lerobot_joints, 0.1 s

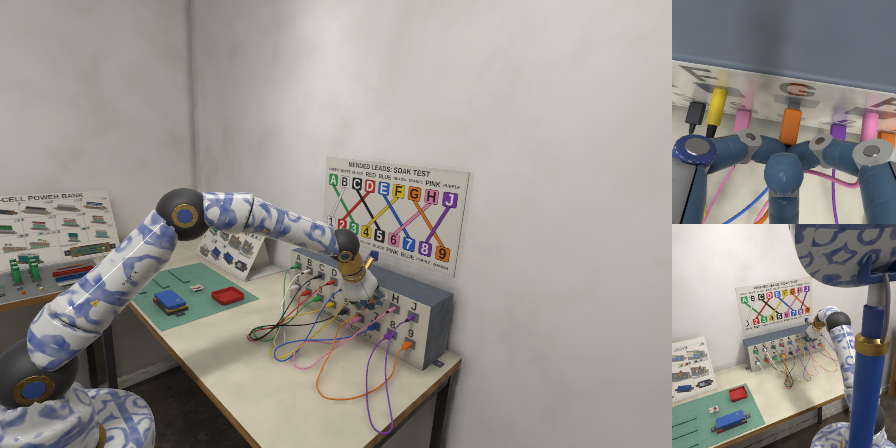R joints 10 38 -15 73 38 44 69, 717 -160 126, 56 9 -82, -27 -92 -29, 9, tips 0 -8 134, 4 7 132, 18 -11 96. Torso joints 425. Base. Camera 30 -677 561, 70 67 -24, 70 -71 6
{"j1.pos": 10.4, "j2.pos": 37.9, "j3.pos": -14.9, "j4.pos": 73.5, "j5.pos": 37.7, "j6.pos": 43.8, "j7.pos": 69.3, "grip.pos": 6, "thumb_x.pos": 0.0, "thumb_y.pos": -7.7, "thumb_z.pos": 133.6, "index_x.pos": 4.1, "index_y.pos": 7.4, "index_z.pos": 132.0, "middle_x.pos": 18.4, "middle_y.pos": -10.7, "middle_z.pos": 95.6, "t1.pos": 425.3, "forward.pos": 0.0, "left.pos": 0.0, "turn_left.pos": 0.0}

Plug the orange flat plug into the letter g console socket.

{"j1.pos": 10.5, "j2.pos": 39.9, "j3.pos": -15.1, "j4.pos": 70.2, "j5.pos": 37.7, "j6.pos": 44.6, "j7.pos": 70.3, "grip.pos": 0, "thumb_x.pos": 0.0, "thumb_y.pos": -4.0, "thumb_z.pos": 131.1, "index_x.pos": 2.6, "index_y.pos": 0.6, "index_z.pos": 130.0, "middle_x.pos": 18.4, "middle_y.pos": -10.7, "middle_z.pos": 95.4, "t1.pos": 425.4, "forward.pos": 0.0, "left.pos": -0.1, "turn_left.pos": 0.0}
